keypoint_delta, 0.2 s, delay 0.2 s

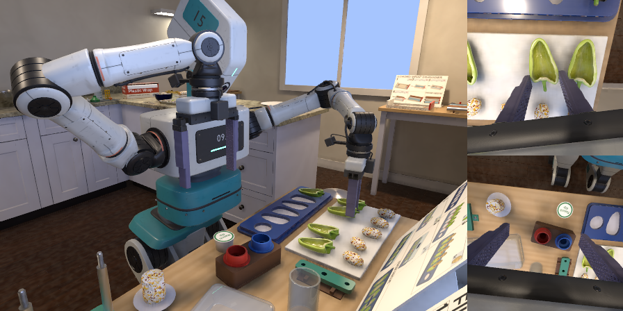R -54 235 638, 0 100 0, 67 0 74, 128. L 351 427 842, 0 100 0, 50 0 87, 50. Base. Camera 466, 0 29 96, 100 1 0

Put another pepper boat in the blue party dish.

L500491500497499497501499504 B500500500
